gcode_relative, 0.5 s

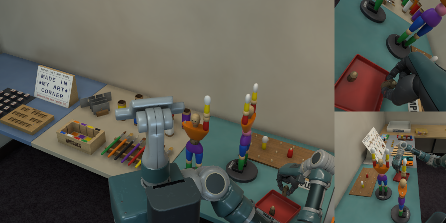R 170 -536 83, 1 2 -100, 92 38 2, 7, tips 15 30 124, 15 61 126, 7 45 65, -10 42 58, -22 41 53. Base. Camera -730 219 1187, 78 -26 -57, -32 -95 -1

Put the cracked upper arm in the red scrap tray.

G91 G1 X-0.7 Y-0.6 Z-2.3 A0.0 B0.0 C0.0 S0.0
M100 (thumb) 0.0 -1.2 0.8
M100 (index) -0.2 2.8 1.1
M100 (middle) -0.9 0.0 1.3
M100 (ring) 0.0 0.0 1.0
M100 (little) 0.8 -1.1 0.9
